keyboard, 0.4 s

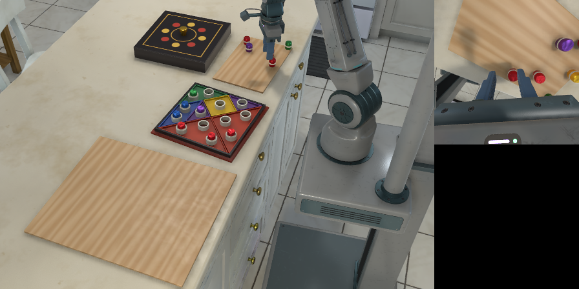R 172 1021 1509, -1 100 0, -18 0 98, 37. Base. Camera 1096, 0 69 72, 100 0 0

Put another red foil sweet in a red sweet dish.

> d16 f17 w14
